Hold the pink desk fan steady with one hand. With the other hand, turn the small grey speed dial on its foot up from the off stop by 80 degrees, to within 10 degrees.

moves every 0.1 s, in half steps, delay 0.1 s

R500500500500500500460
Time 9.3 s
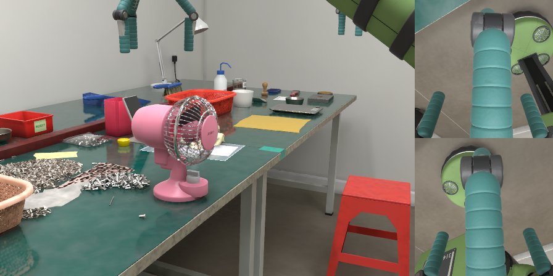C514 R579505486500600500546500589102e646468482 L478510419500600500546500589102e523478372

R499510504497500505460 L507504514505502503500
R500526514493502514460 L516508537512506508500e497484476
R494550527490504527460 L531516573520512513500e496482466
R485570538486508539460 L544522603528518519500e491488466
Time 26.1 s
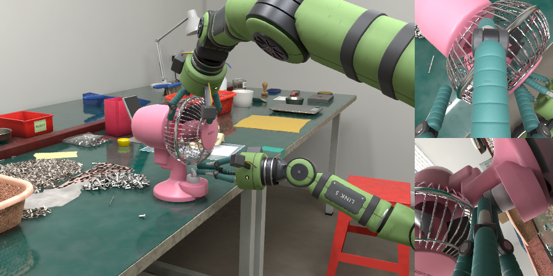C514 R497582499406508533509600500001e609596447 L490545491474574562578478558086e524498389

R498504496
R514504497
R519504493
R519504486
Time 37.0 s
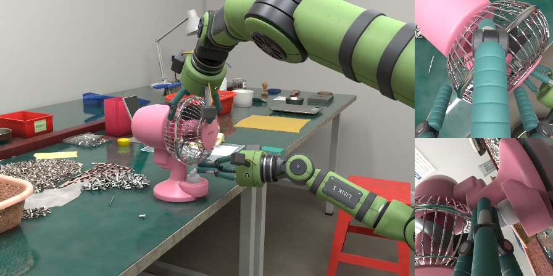C514 R497583504406509532510599501002e608595450 L490545491474574562579478558085e524498389

R517504497500500500510 L504516508498500499517
R537504491500500500506 L503514507
R558502485 L505510503
R577500481 L508484488
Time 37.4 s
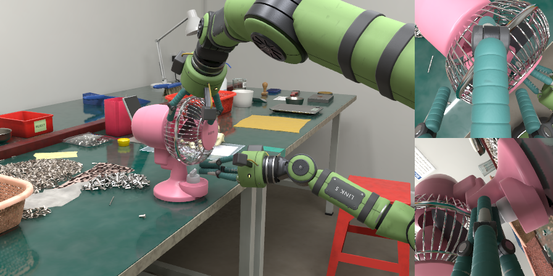C514 R500584503406509532510599501006e611596448 L490547492475574562579478558102e524499390

R594498478500500500530e584512471 L512460467
R602498483 L520432448
R602500490500500500540 L525416437
R592500503500500500540 L528404432
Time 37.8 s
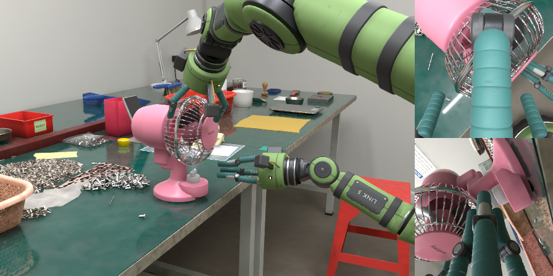C514 R513583500406510532510599501039e624598445 L492541488475574562578478558102e523490383

R578500506500500500540 L530402433
R560498511500500500540 L526412443
R542500509500500500520 L520430456
R526500508 L513456473
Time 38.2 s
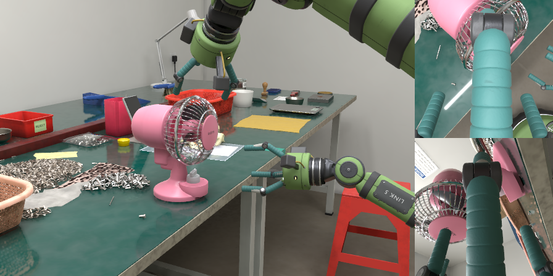C514 R525583501406510532510599501102e635597446 L496527478475574562578478558102e523480373

hold
hold
hold
hold
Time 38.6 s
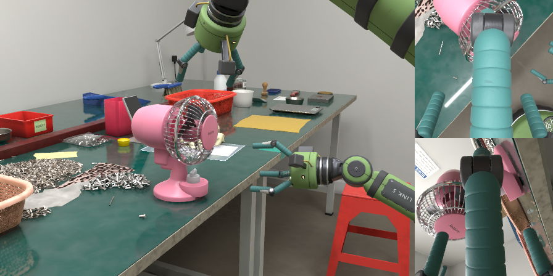C514 R527583502406510532510599501102e637597446 L497523476475574562578478558102e523478371

hold
hold
R501500498
R502500497
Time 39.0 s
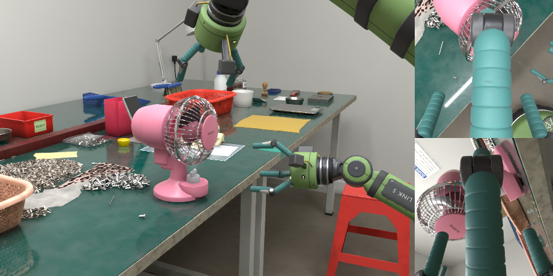C514 R527583502406510532510599501102e637597446 L497523476475574562578478558102e523478371

hold
hold
hold
hold
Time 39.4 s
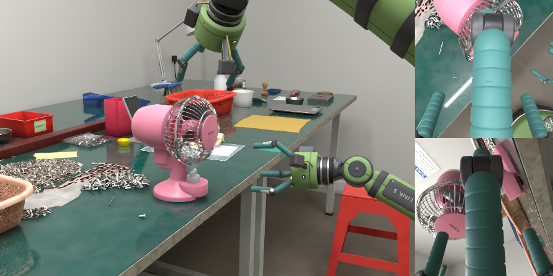C514 R528583502406510532510599501102e637597446 L497523476475574562578478558102e523478371

hold
hold
hold
hold
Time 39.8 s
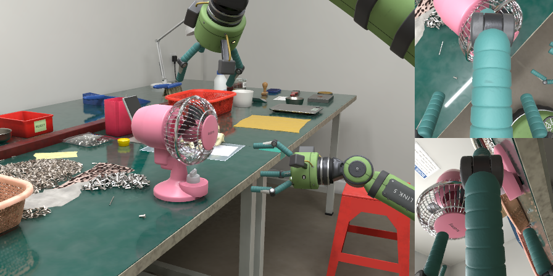C514 R528583502406510532510599501102e637597446 L497523476475574562578478558102e523478371

hold
hold
hold
hold
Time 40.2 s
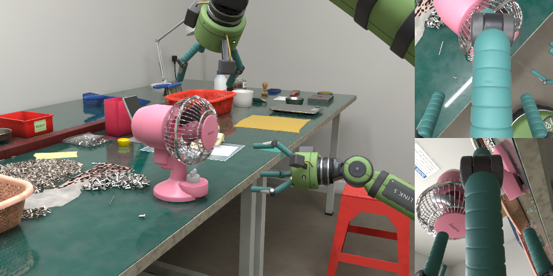C514 R528583502406510532510599501102e637597446 L497523476475574562578478558102e523478371

hold
hold
hold
hold
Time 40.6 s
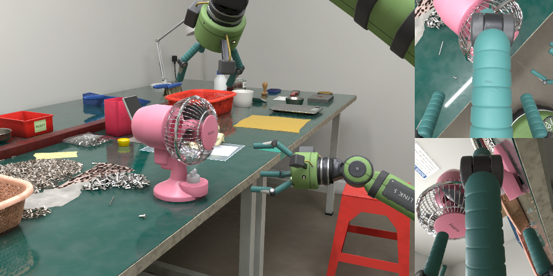C514 R528583502406510532510599501102e637597446 L497523476475574562578478558102e523478371

hold
hold
hold
hold
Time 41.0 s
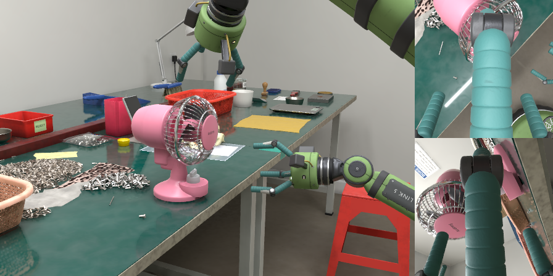C514 R528583502406510532510599501102e637597446 L497523476475574562578478558102e523478371

done
